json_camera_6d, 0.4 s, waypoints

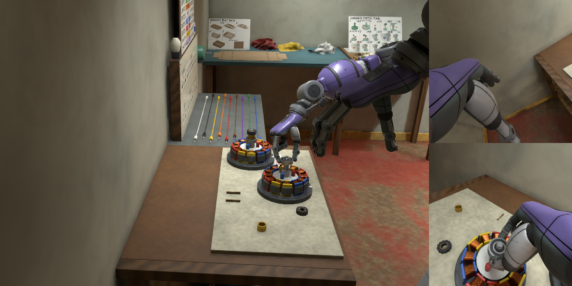R 221 46 1318, 10 99 4, -97 10 -23, 21, tips 14 21 124, 15 70 125, 6 45 63, -10 43 55. L 223 2 684, -1 92 40, 100 1 0, 96, tips 15 12 123, 21 -106 124, 4 -106 125, -13 -107 122. Base. Camera 684, 1 -92 -39
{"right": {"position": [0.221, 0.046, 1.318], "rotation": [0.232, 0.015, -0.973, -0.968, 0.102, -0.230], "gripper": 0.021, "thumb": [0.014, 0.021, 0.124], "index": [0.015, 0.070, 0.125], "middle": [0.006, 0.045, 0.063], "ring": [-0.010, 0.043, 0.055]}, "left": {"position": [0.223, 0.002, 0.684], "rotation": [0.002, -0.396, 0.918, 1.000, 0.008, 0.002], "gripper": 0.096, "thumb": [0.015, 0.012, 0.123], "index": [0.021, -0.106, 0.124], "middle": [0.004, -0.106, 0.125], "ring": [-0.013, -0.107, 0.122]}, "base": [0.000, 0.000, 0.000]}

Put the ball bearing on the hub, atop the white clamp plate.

{"right": {"position": [0.221, 0.056, 1.322], "rotation": [0.232, 0.016, -0.972, -0.968, 0.102, -0.230], "gripper": 0.006, "thumb": [0.015, 0.040, 0.120], "index": [0.017, 0.052, 0.120], "middle": [0.006, 0.045, 0.063], "ring": [-0.011, 0.042, 0.056]}, "left": {"position": [0.223, 0.002, 0.684], "rotation": [0.002, -0.396, 0.918, 1.000, 0.008, 0.002], "gripper": 0.096, "thumb": [0.015, 0.012, 0.123], "index": [0.021, -0.106, 0.124], "middle": [0.004, -0.106, 0.125], "ring": [-0.013, -0.107, 0.122]}, "base": [0.000, 0.000, 0.000]}
